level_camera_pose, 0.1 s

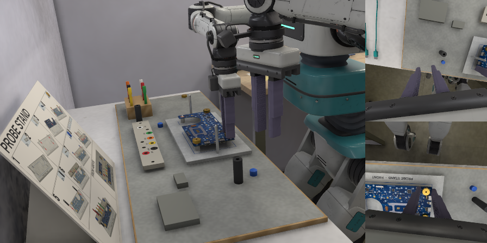R 91 395 951, 0 100 0, 11 0 -99, 32. L 148 296 710, 0 100 0, -50 0 87, 32. Base. Camera 461, -3 35 94, 100 9 0
R523599488500600500511500401032 L537574427500600500450500587032 B500500500

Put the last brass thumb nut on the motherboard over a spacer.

R523593488500600500512500401032 L537574428
